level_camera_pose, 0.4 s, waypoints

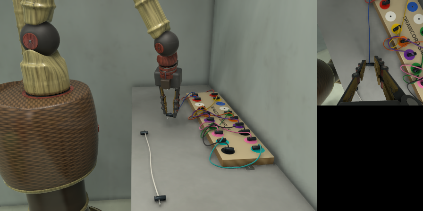R 45 411 974, 7 96 26, 96 1 -28, 28. Base. Camera 475, 0 37 93, 100 0 0
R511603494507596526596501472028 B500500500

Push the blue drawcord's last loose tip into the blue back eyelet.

R513577502506596527597501477027
